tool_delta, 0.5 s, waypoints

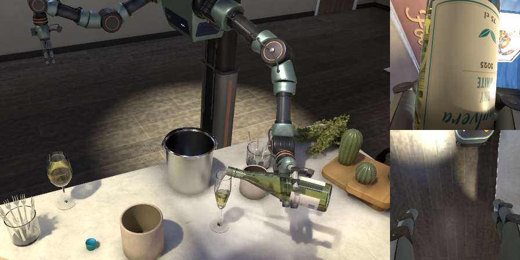R -646 672 1615, 0 100 0, 47 0 -88, 126, tips 0 -75 146, 12 74 147, -12 74 147. L 292 724 784, -6 1 -100, 5 -100 -1, 42, tips 0 34 144, 12 -26 145, -12 -24 145. Camera 1717, 1 55 84, 100 -3 0

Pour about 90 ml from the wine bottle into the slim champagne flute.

R500499500500500500500 L500503500501500501485t500479495i500515496m500512498
